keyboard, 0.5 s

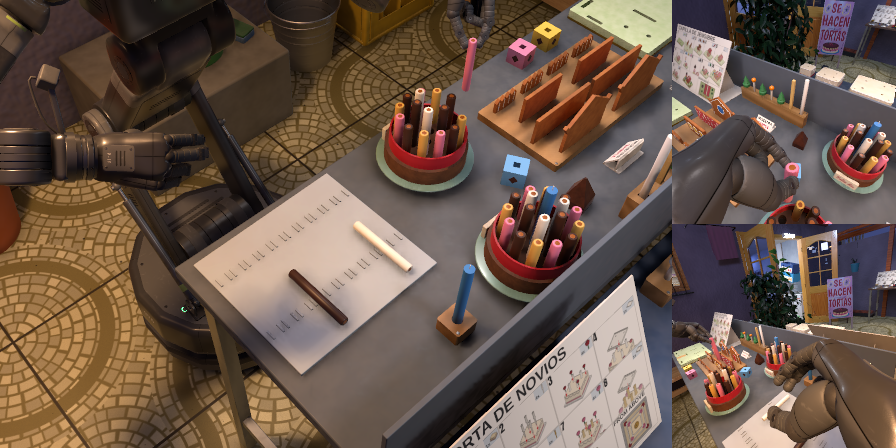R -215 775 748, 47 61 64, 88 -28 -37, 24, tips 15 27 124, 23 66 126, 7 66 125, -10 40 66, -21 39 60. L 237 845 1067, 4 78 -63, -100 0 -7, 3, tips 16 -34 124, 16 -59 125, 6 -45 63, -10 -43 56, -21 -39 52. Base. Camera 1932, 0 79 62, 100 0 0

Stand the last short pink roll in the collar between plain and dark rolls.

L> a4 f54 s1 i1 j1 x3
